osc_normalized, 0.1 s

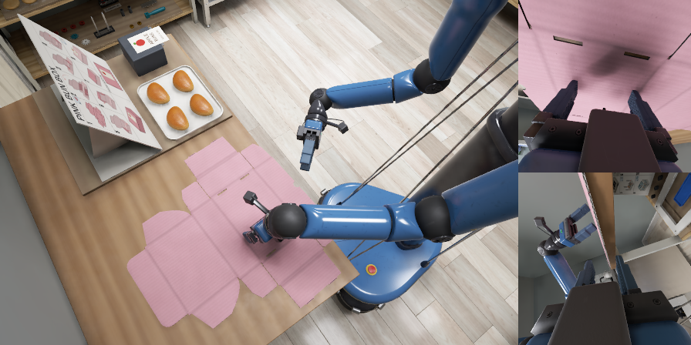R 415 -88 914, 42 90 -13, -16 -7 -98, 40. L 574 82 919, 17 -31 -94, 87 49 0, 93. Base. Camera 657 392 1866, -9 -44 -89, -99 17 2

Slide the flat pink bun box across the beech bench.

[0.000, 0.000, 0.000, 0.000, 0.000, 0.000, 0.16, -0.064, -0.029, 0.000, 0.000, 0.000, 0.000, -1.00, 0.000, 0.000, 0.000]
